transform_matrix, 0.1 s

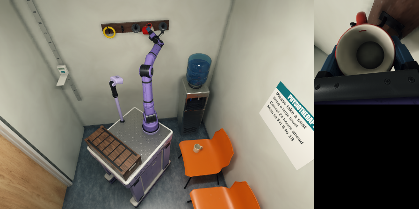R 761 351 1700, 29 87 41, 69 11 -72, 78. Camera -532 -802 2479, 52 43 -74, 63 -78 -2
matrix: 0.666 0.686 0.292 0.761 -0.490 0.107 0.865 0.351 0.562 -0.720 0.407 1.700; gripper: 0.078

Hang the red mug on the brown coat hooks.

matrix: 0.611 0.720 0.329 0.765 -0.492 0.021 0.870 0.356 0.620 -0.694 0.367 1.689; gripper: 0.068
